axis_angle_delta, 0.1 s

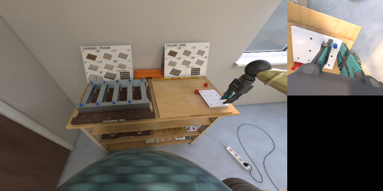R 564 -569 71, 1 1 -100, -100 -9 -1, 24. Base. Head 0 46. Camera 131 -1 553, 70 0 -72, 0 -100 0

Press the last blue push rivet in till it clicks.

position: 0.0 0.0 -1.6
base: 0.0 0.0 0.0
